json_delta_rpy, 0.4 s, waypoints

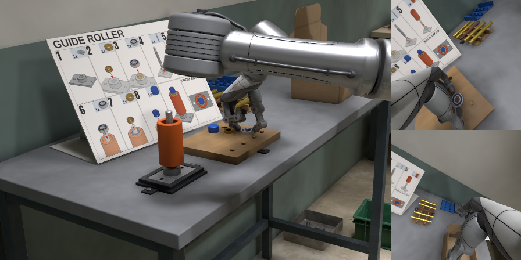R 609 -160 326, 0 0 -100, 98 -18 0, 104, tips 9 -10 133, 25 112 135, 7 113 135, -11 113 131. L 569 131 26, -18 0 -98, -98 -1 18, 25, tips 15 -22 123, 17 -79 123, 6 -47 80, -11 -43 72. Camera -243 1112 446, 67 -67 -31, -71 -70 -4

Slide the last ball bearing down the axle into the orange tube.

{"right": {"position": {"x": 0.4, "y": -0.1, "z": -0.3}}, "left": {"position": {"x": -1.2, "y": 0.0, "z": -1.8}, "rotation": {"roll": -0.2, "pitch": 0.6, "yaw": 0.5}, "grip": 0.20, "thumb": {"thumb_x": 1.0, "thumb_y": -4.5, "thumb_z": -0.5}, "index": {"index_x": 0.0, "index_y": 2.2, "index_z": 1.0}, "ring": {"ring_x": 0.0, "ring_y": 0.0, "ring_z": 0.7}}}
